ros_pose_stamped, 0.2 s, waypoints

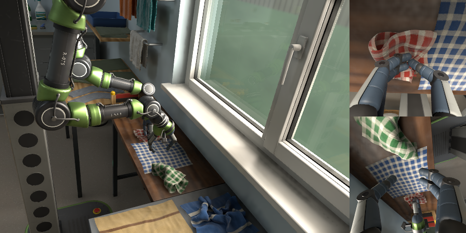R 387 -184 119, 4 17 -99, -97 25 0, 47, tips 0 -33 146, 12 32 147, -12 31 147. L 427 75 19, 0 0 -100, -6 -100 0, 0, tips 0 9 141, 12 -1 145, -12 -4 143. Base. Camera -38 -1076 822, 41 77 -48, 90 -42 10
right_pose: {position: {x: 0.3865, y: -0.1836, z: 0.1190}, orientation: {x: -0.611, y: 0.787, z: 0.054, w: 0.067}}
right_gripper: {position: 0.0471}
right_thumb: {thumb_x: 0.0000, thumb_y: -0.0327, thumb_z: 0.1455}
right_index: {index_x: 0.0115, index_y: 0.0316, index_z: 0.1465}
right_middle: {middle_x: -0.0115, middle_y: 0.0313, middle_z: 0.1466}
left_pose: {position: {x: 0.4272, y: 0.0751, z: 0.0185}, orientation: {x: -1.000, y: 0.028, z: -0.001, w: 0.001}}
left_gripper: {position: 0.0000}
left_thumb: {thumb_x: 0.0000, thumb_y: 0.0090, thumb_z: 0.1412}
left_index: {index_x: 0.0115, index_y: -0.0009, index_z: 0.1448}
left_middle: {middle_x: -0.0115, middle_y: -0.0042, middle_z: 0.1428}
base: {forward: 0.0000, left: 0.0000, turn_left: 0.000}

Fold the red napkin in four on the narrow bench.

right_pose: {position: {x: 0.3866, y: -0.1837, z: 0.1190}, orientation: {x: -0.611, y: 0.787, z: 0.054, w: 0.067}}
right_gripper: {position: 0.0473}
right_thumb: {thumb_x: 0.0000, thumb_y: -0.0325, thumb_z: 0.1452}
right_index: {index_x: 0.0115, index_y: 0.0317, index_z: 0.1465}
right_middle: {middle_x: -0.0115, middle_y: 0.0311, middle_z: 0.1465}
left_pose: {position: {x: 0.4259, y: 0.0749, z: 0.0189}, orientation: {x: -0.999, y: 0.033, z: 0.000, w: 0.001}}
left_thumb: {thumb_x: 0.0000, thumb_y: 0.0040, thumb_z: 0.1392}
left_index: {index_x: 0.0115, index_y: 0.0001, index_z: 0.1418}
left_middle: {middle_x: -0.0115, middle_y: -0.0052, middle_z: 0.1428}
base: {forward: 0.0001, left: -0.0001, turn_left: 0.000}
